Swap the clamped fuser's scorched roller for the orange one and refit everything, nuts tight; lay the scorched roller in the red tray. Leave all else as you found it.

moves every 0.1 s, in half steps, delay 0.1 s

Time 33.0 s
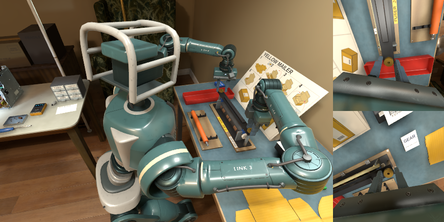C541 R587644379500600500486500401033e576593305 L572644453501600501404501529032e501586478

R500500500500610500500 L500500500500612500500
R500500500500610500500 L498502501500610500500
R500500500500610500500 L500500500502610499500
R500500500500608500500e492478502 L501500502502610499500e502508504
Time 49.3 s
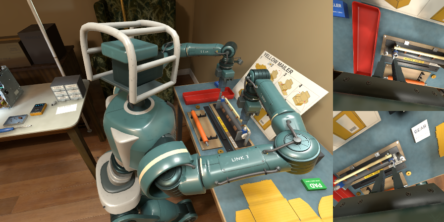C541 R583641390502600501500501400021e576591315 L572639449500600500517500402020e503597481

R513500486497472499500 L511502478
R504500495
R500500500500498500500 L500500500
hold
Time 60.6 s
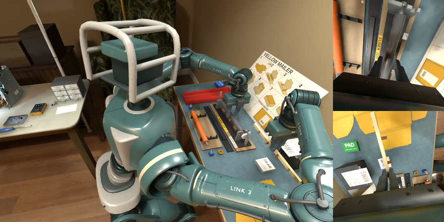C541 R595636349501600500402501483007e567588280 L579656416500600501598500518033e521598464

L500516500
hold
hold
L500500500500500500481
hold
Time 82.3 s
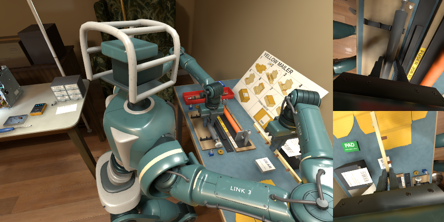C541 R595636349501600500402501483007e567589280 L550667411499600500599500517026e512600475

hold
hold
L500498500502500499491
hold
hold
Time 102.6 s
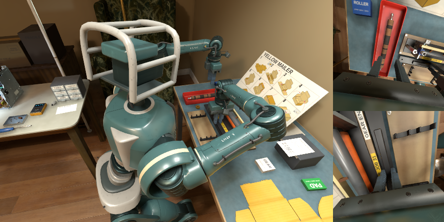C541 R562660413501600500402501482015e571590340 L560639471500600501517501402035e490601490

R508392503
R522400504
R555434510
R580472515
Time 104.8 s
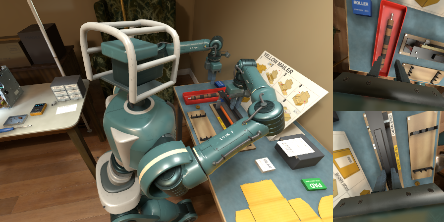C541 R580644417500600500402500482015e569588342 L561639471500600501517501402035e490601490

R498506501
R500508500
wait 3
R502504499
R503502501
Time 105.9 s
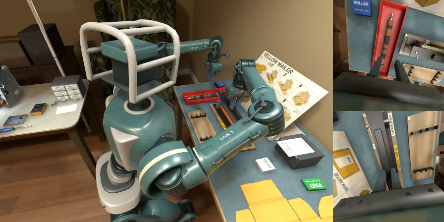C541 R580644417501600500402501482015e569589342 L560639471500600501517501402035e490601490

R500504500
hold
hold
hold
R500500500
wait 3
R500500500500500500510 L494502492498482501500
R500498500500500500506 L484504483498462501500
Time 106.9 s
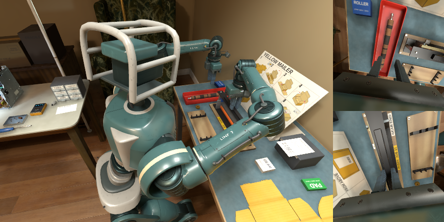C541 R580644417500600500402500482015e569589342 L560639471500600501517501402035e490601490

R498480496 L477506474500442500500
R493464488500500500514 L472508467500426500500
R480474458 L467508463500418500500
R466494427 L466508461500414500500e480494506
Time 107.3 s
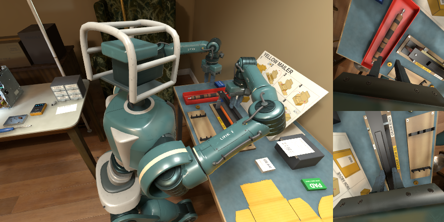C541 R579640415500600500402500482022e569587341 L556640465500600501555501417035e487601491

R459506409 L466508461500412500500e480492506
R455512406 L464510462498412501500e484494504
R453514407498500501500 L464518462498414501500e484496504
R454514404 L468528465500416500500
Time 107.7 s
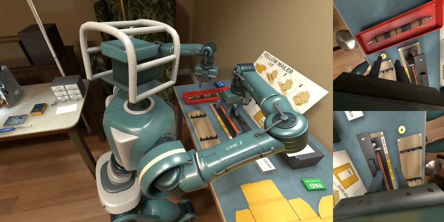C541 R571641398500600501402501482035e572583322 L548642457500600501595500468035e483600492

R455518406 L476548472500436500500
R458528411 L484570483500460500500
R469554433 L494566492500480500500
R479572457e504522469 L499546498
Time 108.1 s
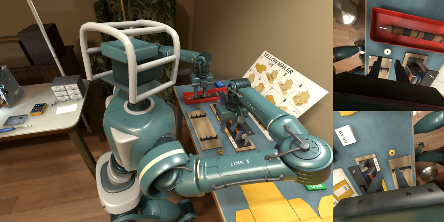C541 R561645377500600500402500482035e572584303 L543653451500600501599500515035e481603493

R491568478498500501500e506520490 L500524500
R496550493
R499526498 L500500500
R500508500
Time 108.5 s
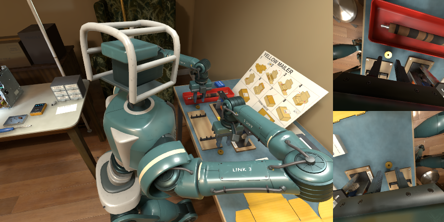C541 R558658371500600500402500482035e574589299 L542659451500600501598500518035e481605494

hold
hold
R500524500 L500514500
R499548498 L498528501
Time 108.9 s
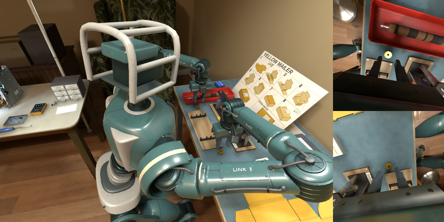C541 R558660371500600500402500482035e574590300 L542659451500600501598500518035e481605494

R499556498 L497542504498500501500
R500546500 L497544504
R500528500 L498538501
L500528500
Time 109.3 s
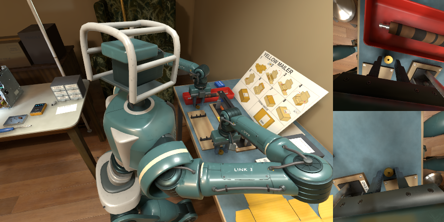C541 R558671371500600500402500482035e576595301 L542669451499600500598501517035e481609494

L500516500
hold
hold
R500500500500500500485 L500500500500500500485
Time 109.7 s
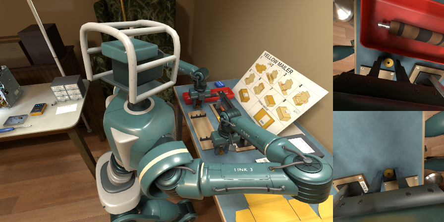C541 R558671371500600500402500482035e576596301 L542671451499600500598500517035e481610494

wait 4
L500500500500500500495
hold
hold
R498476501500496500500 L500476500500496500500
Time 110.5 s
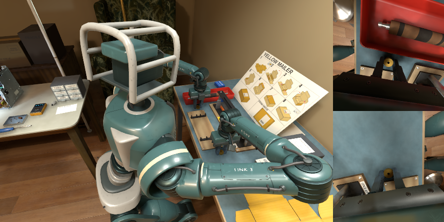C541 R558671371500600500402500482025e576596301 L542671451499600500598500517024e481610494

R498450501500488500500 L500452500500486500500e496478500
R499426498500458500500 L500442500500456500500e498468496
R500412500500426500500 L500442500500426500500
R502406499500408500500e486474487 L500442500501410502500
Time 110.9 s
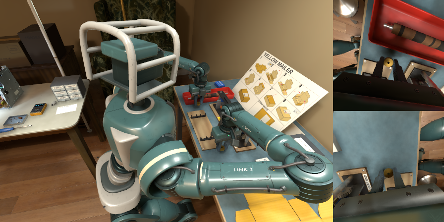C541 R557661371500600500405500468025e575591300 L542663451500600500594500533024e480606494

R505410502498404501500e491478491 L500440500500406500500
R516430505499404503500e496490497 L500440500500406500500
R531450508501404502500 L500442500500406500500
R549472512500404500500 L504448500501404502500
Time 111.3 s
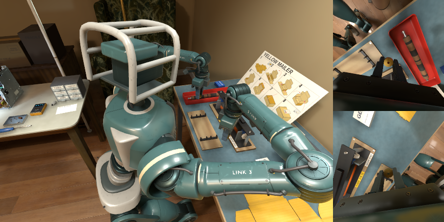C541 R559643372500600500449500414025e573587298 L542649451500600500551500586024e480600493

R561488518500402500500 L512454501501404502500
R567498519500402500500e512522519 L522468502500406500500e513472486
R568500518502404499500e509518518 L528480501502406499500
R568500518502406499500e509518522 L538490503502404499500
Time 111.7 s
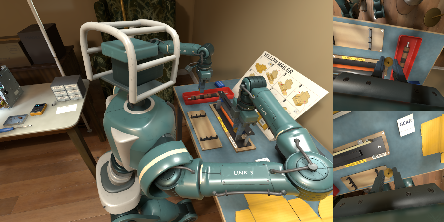C541 R572639375499600500520500402025e575592300 L544640451499600500482500598024e481594491

R563502517500414500500e509518522 L545498504500404500500
R545514513499438498500e507516517 L545502504500406500500
R524520508501462497500 L542500503502406499500
R511514503502482499500 L545500504502406499500
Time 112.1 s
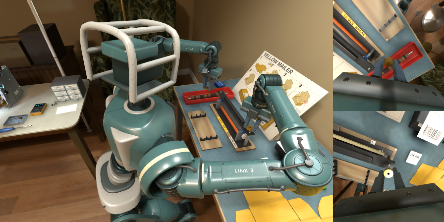C541 R585641379500600500574500433025e577597305 L554639452499600501416499555024e489590486

L545500504499404498500
R500502500500500500500 L545500504499404498500
L545500504502406499500
L544500502502408499500
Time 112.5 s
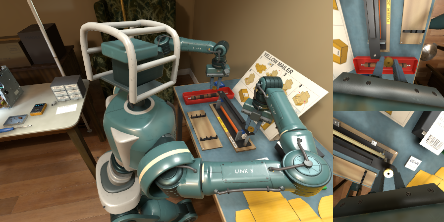C541 R586642379500600500577500436025e577597305 L564639453499600500401499485024e497588482

L539502502500416500500e528486476
L529512503500440500500
L517518502500464500500
L505516502500484500500
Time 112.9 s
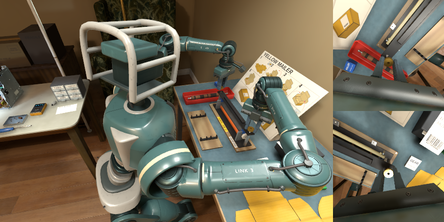C541 R586642379500600500577500436025e577597305 L571640453499600501421500439024e501586478

L500506500
hold
hold
R500500500500492500500 L500500500499500498500
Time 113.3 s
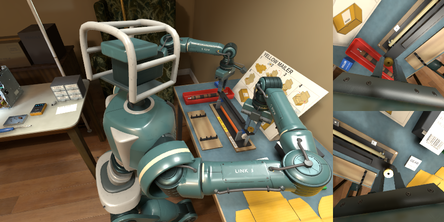C541 R586642379500600500577500436025e577597305 L572642453499600501425500434024e502587478

R501500502499478498500 L502502499
R503502501499472498500 L501506497499500498500
R503502501500476500500 L501510497
R501502502502480499500 L500512500
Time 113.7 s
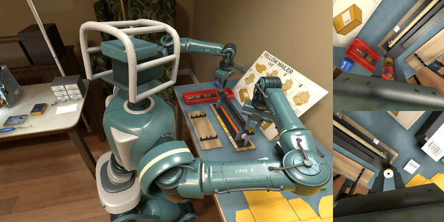C541 R586642379500600500586500449025e577598305 L572643453500600500425500434024e501587478

R501502502502482499500 L499510503
R500504500500488500500 L499508503
R500510500
R501500502 L500500500500500500500
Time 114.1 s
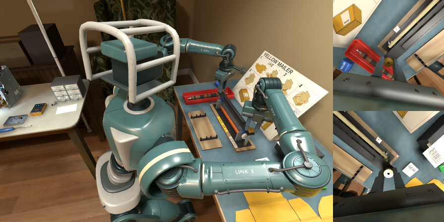C541 R586643379501600501591500459025e578598305 L572643453501600500425501434024e501588479

hold
hold
hold
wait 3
R499500498504500498500 L502502504
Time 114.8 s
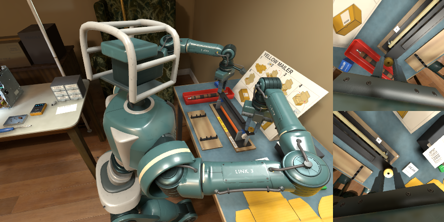C541 R586643379501600500591500458025e578598305 L572643453501600500425501434024e501588479

R498500496507500496500 L503502505
R498502496510500497500 L499502503501500502500
R498502496510500497500 L497500499
R501500502 L497502499
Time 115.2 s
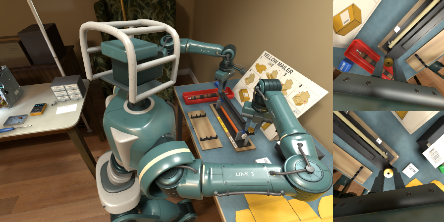C541 R586643379503600505591500458025e577599302 L573644453500600500425500434025e501588479

R503500505502500499500 L498504501
L498506501
R500502500
R499506498
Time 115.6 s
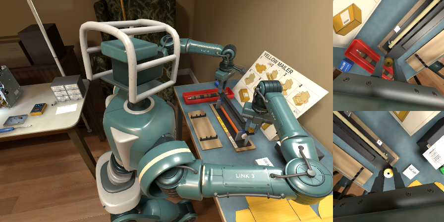C541 R587643379504600508591500458025e577600301 L573644453500600500425500434024e501588479

R500510500
R500508500
hold
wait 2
R500506500502548504500 L498506501500548500500
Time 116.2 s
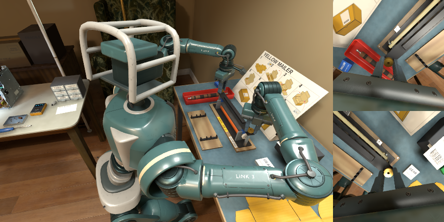C541 R586644379504600508591500458025e577600301 L573644453501600500425500434024e501588479

R500506500504596507500 L498506501500596500500
R500504500505614509500e496488497 L498506501501612502500
R500504500505616509500 L499506503503614501500
R500504500506616511500 L501506502502616499500
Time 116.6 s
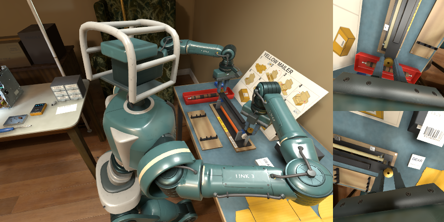C541 R586644379505600508555504416025e577599301 L572644453500600500401500483024e502590479

R500504500506616511500 L501506502500616500500
R502504499506616511500e496488497 L501506502500616500500e502508504
R502504499506616511500 L501506502502616499500
R502504499505616509500 L501506502502614499500
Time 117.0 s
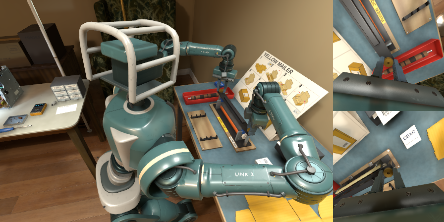C541 R586644379504600508471509405025e576597301 L572644453500600500423500564024e502593480

R501502497505616509500 L503506501500614500500
R501502497505616509500e496486500 L503506501500616500500
R501502497503616510500 L503506501501616497500
R499502498503616510500 L503506501501616497500
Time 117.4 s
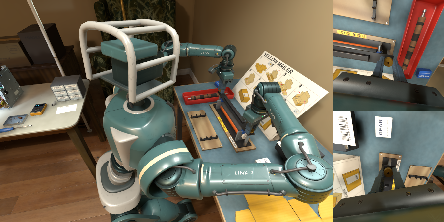C541 R586645379504600508408507460025e576594300 L572644453499600500499500600024e503596481

R499502498505616509500e495484498 L502506499500616500500e501508502
R499502498505616509500 L502506499500616500500
R499502498504616512500 L502506499500616500500
R499502498504616512500 L502506499500616500500
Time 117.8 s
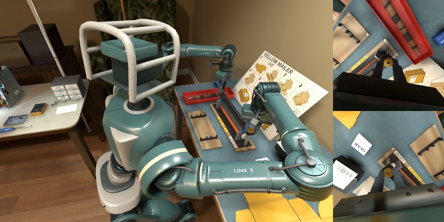C541 R587645379505600508411501545025e575591300 L572644453500600500575500566024e503597481

R499502498506616511500e493482499 L501506497500616500500
R497502499506614511500 L501506497500614500500
R497500499506614511500 L501506497499616498500e501506502
R497500499506616511500 L501506497499616498500
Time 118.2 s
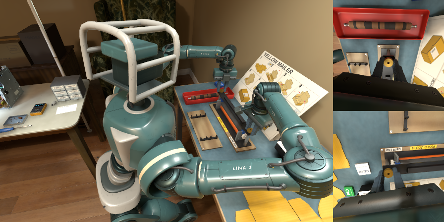C541 R587645379505600508476493597025e573588301 L572644454500600500599500486024e503600482

R497500499505614509500 L499506498500616500500
R497500499505614509500e490478503 L499506498500616500500
R497500499506614511500 L499506498500616500500
R497500499506614511500 L499506498502616499500
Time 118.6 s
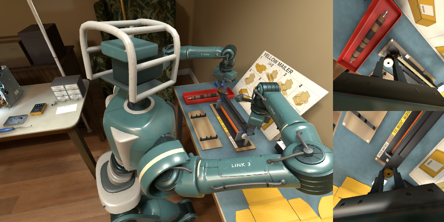C541 R587645379505600508559491580025e572584301 L573644453500600500554500416024e504601482

R500500500505608509500 L497506499502608499500
R500500500501568506500 L497506499500568500500
hold
hold
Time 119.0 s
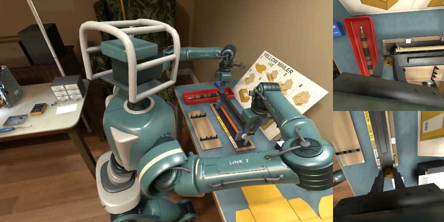C541 R587645379504600508598495520025e570580302 L573644453501600500484500401024e504603482

R500500500500500500500 L498506501501502502500
hold
hold
R500498500498450496510 L498504501499450503510e497492499
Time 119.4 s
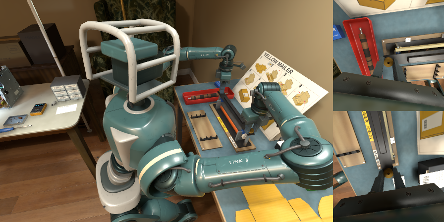C541 R587645379504600508598495520025e570580302 L573644453501600500483500401024e504603482

R497496499496400493508e504512495 L498502501499400503509
R499496498497382490500 L499498498500382500500
R500498500497382490500 L499498498500382500500
R500500500495382491500 L500500500498380501500
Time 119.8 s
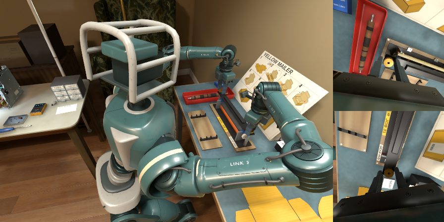C541 R586644379504600508570492571033e571583301 L572644453500600500541500409033e504601482

R501500502494382489500 L501500502498380501500
R500500500495382491500e506512499 L500498500500382500500e497488499
R500500500495382491500 L500498500500382500500
R500502500495382491500 L499500498498380501500
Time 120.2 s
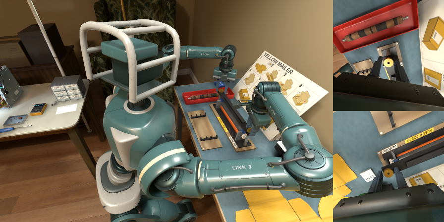C541 R586644379504600508488493599033e573587301 L572644453500600500597500476033e503600482

R500502500495380491500 L500502500498380501500
R500500500495380491500e504514498 L501500502500382500500e498486496
R500500500495382491500 L500500500500380500500
R500500500495382491500 L499500498500380500500
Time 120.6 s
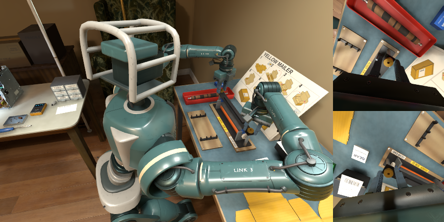C541 R586645379504600508414499552033e575591300 L572644453500600500579500561033e503598481

R500500500495382491500 L500500500498382501500
R500500500495382491500e504510498 L500500500498382501500
R500500500495380491500 L500500500500380500500
R500502500495380491500 L502500499500380500500
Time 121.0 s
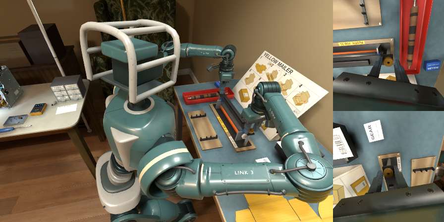C541 R586644379504600508406506466033e576594300 L572644453500600500502500600033e502596481

R500502500495382491500 L500500500498382501500e498486496
R500500500495382491500e502508499 L500500500498382501500
R500498500495382491500 L500500500500382500500
R500500500495382491500 L500500500501380502500
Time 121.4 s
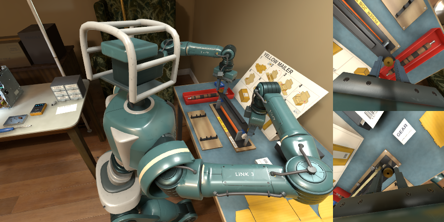C541 R586645379504600508469509405033e576597300 L572644453500600500423501563033e502593480

R500502500495380491500 L499500498498380501500
R500500500495380491500e503506501 L500500500498382501500e497482495
R500498500496398493487 L501500502500398500487
R500500500499482498500 L500500500500480500500
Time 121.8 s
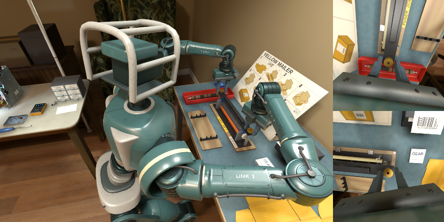C541 R586644379504600508556504417033e577599301 L572644453500600500402500479033e501590480

R502502499503570505500 L500500500500570500500
R500502500503610510500 L500500500500612500500
R500502500505618509500e496486502 L500500500502618499500
R502502499505620509500 L501500502502618499495
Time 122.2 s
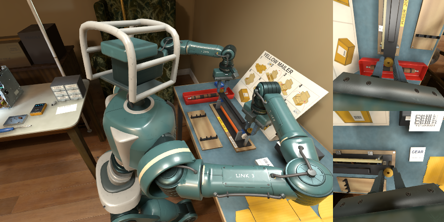C541 R586644379504600507520506402025e577598301 L572644453500600500402500518025e502592480

R502502499506620511500 L501500502500620500500
R502500499506620511500 L501500502500620500500e501508502
R501500497506620508500e495484494 L501500502502620499500
R501502497504620507500 L503500501501618497500
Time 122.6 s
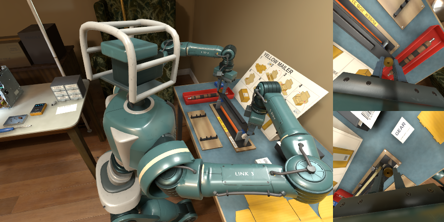C541 R586644379503600508444508418025e576596301 L572644453500600500443500582024e502594481

R501502497505618509500 L503500501501618497500
R501500497505618509500 L502500499501620497500
R499500498505620509500e494482497 L502500499502620499500
R499500498503620510500 L502500499502620499500
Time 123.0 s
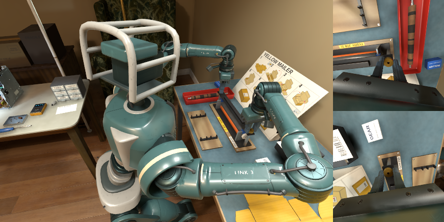C541 R586644379504600509400505493025e575594300 L572644453500600500529500596024e503597481

R498500496503618510500 L502500499499620498500
R499500498504618512500 L502500499499620498500e501506502
R499500498506618511500 L502500499501618497500
R497500499506620511500e491478500 L502500499502618499500
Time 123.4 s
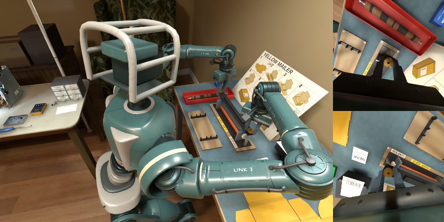C541 R587645379504600508432497573025e574590301 L572644453500600500593500536024e503599482

R497500499506620511500 L501500497500620500500
R497500499506618511500 L499500498500620500500
R497500499506618511500 L499500498500620500500
R497500499505618509500 L499500498500620500500e500502500
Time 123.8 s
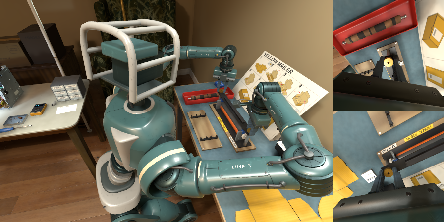C541 R587645379504600507516492598025e573586301 L573644453500600500586500450024e504601482

R497500499505618509500 L499500498500620500500
R498500501506620508500e489476501 L499500498500618500500
R498500501505612509500 L499500498500610500500
R498498501503568505500 L500500500500570500500
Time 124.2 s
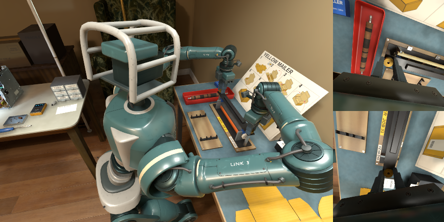C541 R587645379504600508587493549025e571582301 L573644453500600500515500401024e504602482

R498498501501524502500 L500500500500526500500
hold
hold
R498498501498448496510 L498500501500450500510
